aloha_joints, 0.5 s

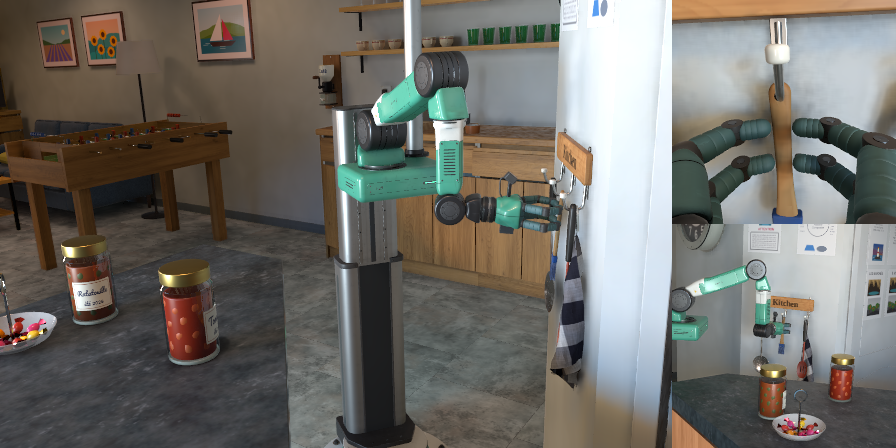R joints -2 60 119 118 85 -89, 568 240 92, 44 89 -8, 90 -44 -1, 17, tips 18 -18 130, 18 15 130, -18 15 130, -18 -17 130. Torso joints 895. Camera 1779 -641 484, -93 27 -26, 29 96 -5
[-0.038, 1.056, 2.077, 2.067, 1.487, -1.548, 0.13, 0.018, -0.018, 0.130, 0.018, 0.015, 0.130, -0.018, 0.015, 0.130, -0.018, -0.017, 0.130, 0.895]

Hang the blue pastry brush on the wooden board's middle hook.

[-0.038, 1.055, 2.077, 2.067, 1.486, -1.548, 0.24, 0.018, -0.023, 0.131, 0.018, 0.023, 0.131, -0.018, 0.023, 0.130, -0.018, -0.023, 0.131, 0.895]
